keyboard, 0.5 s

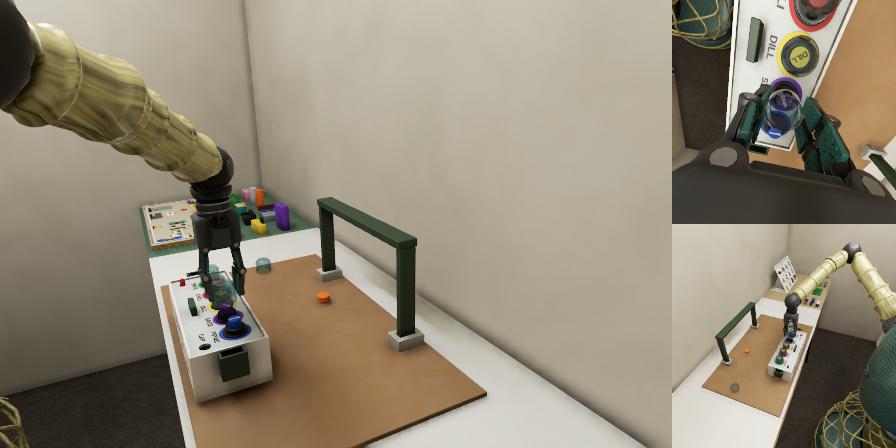R -236 367 801, 0 100 -1, 91 0 42, 43. Base. Camera 538, -1 30 95, 100 5 0

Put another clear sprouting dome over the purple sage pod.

> f27 w1 x1
